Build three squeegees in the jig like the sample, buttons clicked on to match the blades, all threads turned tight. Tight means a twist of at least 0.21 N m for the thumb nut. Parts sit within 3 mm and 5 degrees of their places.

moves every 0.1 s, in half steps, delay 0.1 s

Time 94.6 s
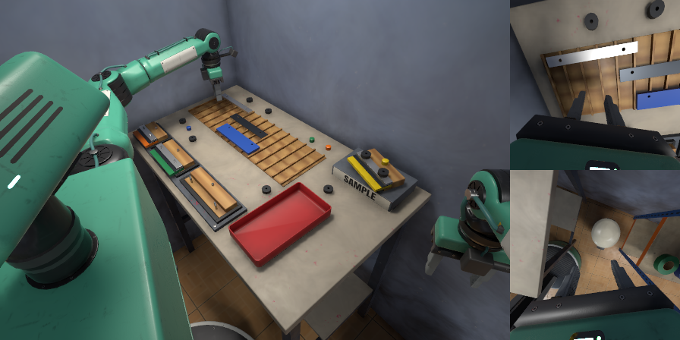C543 R575637314500600500592500461061e557574223 L454647515499600500536500407037e382600450

L607496565503440500500e653498522
L596498559503446500500e657494508
L569504542503460500500e624498499
L538516523503476500500e578504495
L513522510e537506496
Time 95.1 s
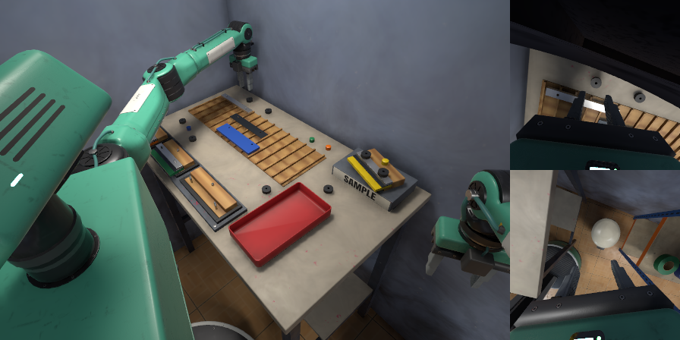C543 R576638314500600500592500461061e557574222 L479648530499600500575500433037e422600455

L500522503
L496514499
hold
hold
hold
L498514496501498498500
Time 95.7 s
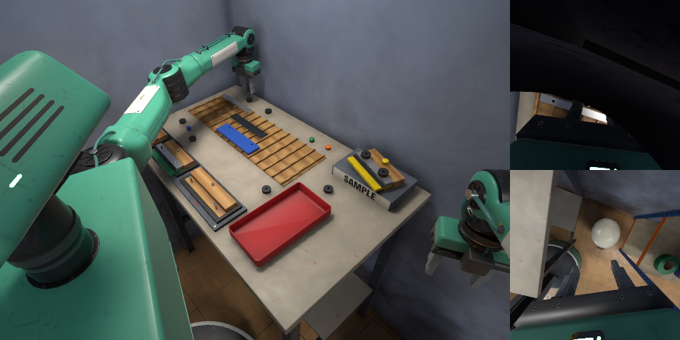C543 R575637314500600500592500461061e557574222 L480653531500600501576501435037e425601455

L498532496
L498540496
L501536496
L500526497
L498514496500500500494
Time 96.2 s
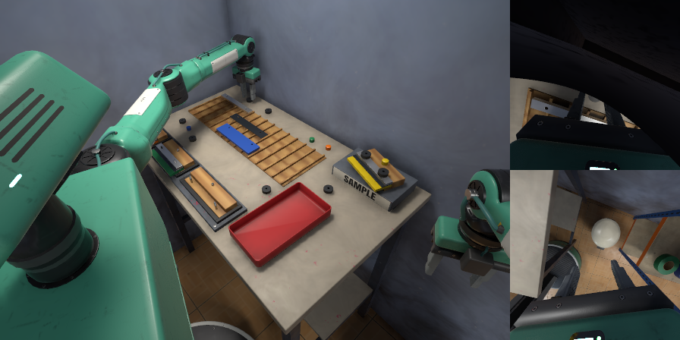C543 R575637314500600500592500461061e557574222 L480662531500600501577501436037e425605455

L498506496
hold
hold
L498496496500500500486
hold
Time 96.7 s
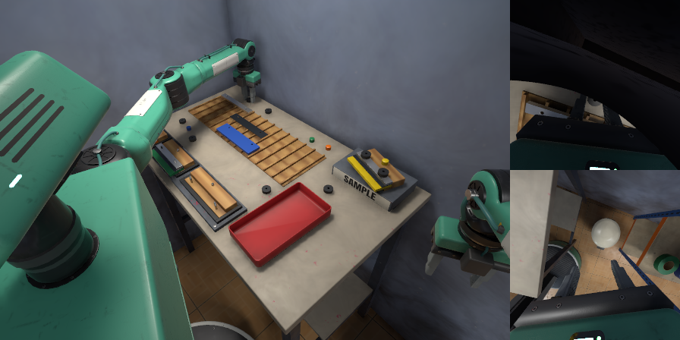C543 R575637314500600500592500461061e557574222 L480664531500600501577501436026e425606455

hold
hold
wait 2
L500480497
L500460497
L497430495500498500500
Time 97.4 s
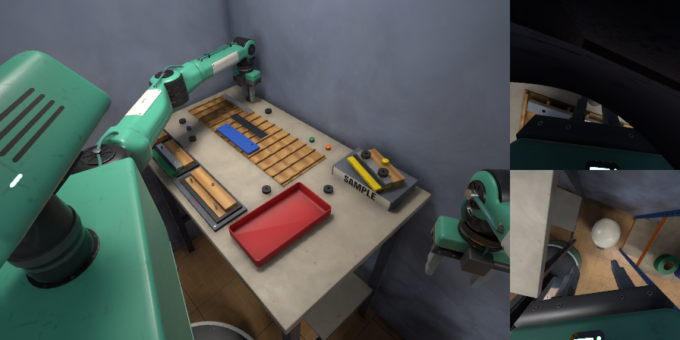C543 R575637314500600500592500461061e557574222 L480660531500600501577501436026e425605455

L493412487500494500500
L479426463500480500500
L461456433500462500500
L442480406500446500500
L431490384497434500500
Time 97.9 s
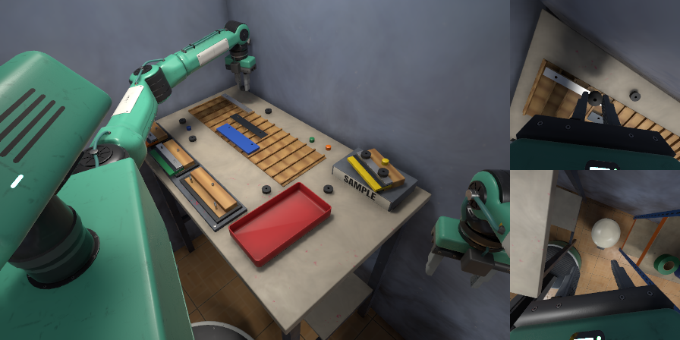C543 R575637314500600500592500461061e557574222 L475645521500600502588501453026e411601455

L427494376496428499500
L427494376496428499500
L427494376497428500500
Re502504504 L427494376497428500500e397496456
L427494376497428500500e405502453
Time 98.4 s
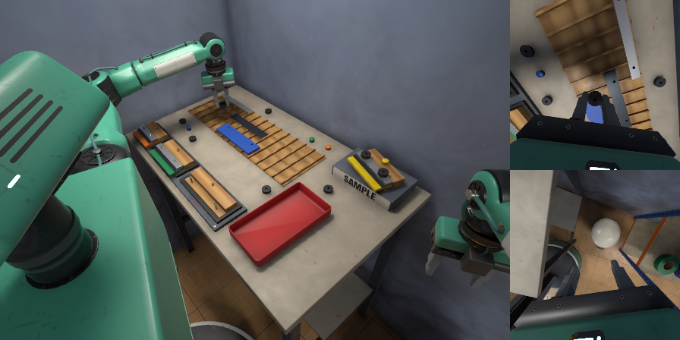C543 R575637314500600500592500461061e557575222 L454643485500600503597500524026e370599445

L430494376497428498500e409502448
L427494376497428500500e412498443
L427494376497426500500e416500438
L427494376497426500500e418502432
L429494377497428500500e422500428
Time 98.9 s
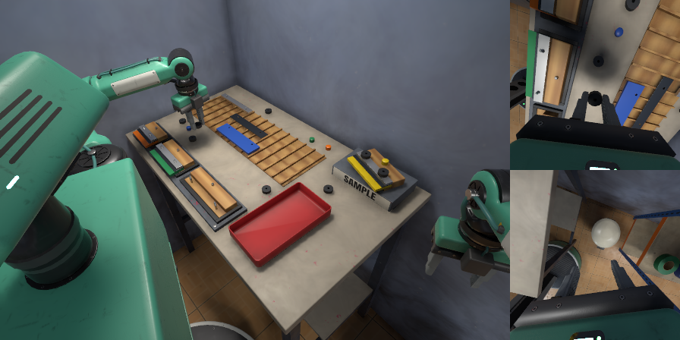C543 R575637314500600500592500461061e557575223 L435642452500600502560498580026e345599428

L432494382497432500500e427500424
L439496393497438500500e438502427
L456496424497456500500e455498444
L475496457497474500500e473484466
L489498481499488502500
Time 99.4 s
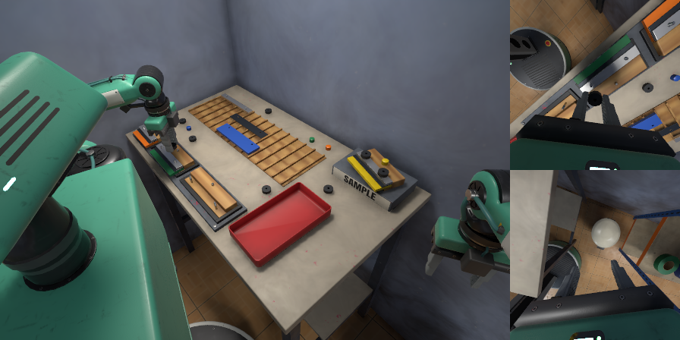C543 R575637314500600500592500461061e557575223 L422641430500600501517499598026e331598411

L498500493500496500500
hold
L497498498
hold
hold
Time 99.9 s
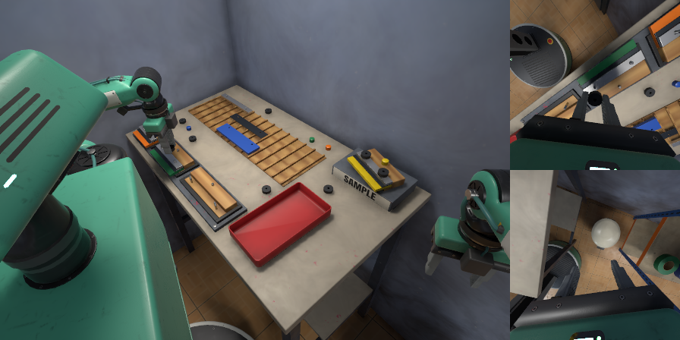C543 R575637314500600500592500461061e557574223 L421642429500600501515499599026e331598410

hold
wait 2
L500508497
L500520497
L500530497
L498534499
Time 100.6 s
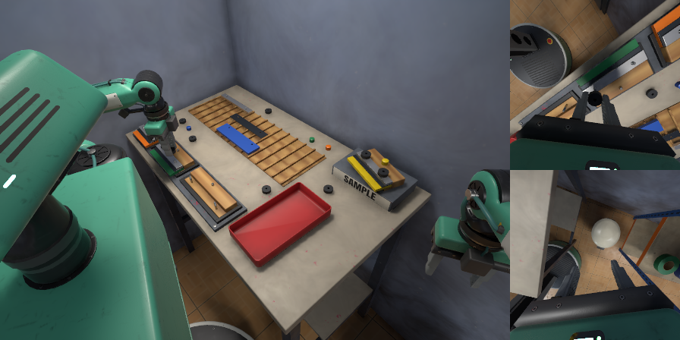C543 R575637314500600500592500461061e557574223 L421646429500600501516499599026e330597410

L498526499
L500518497
L500514497
L500510497e500508503
L498508499
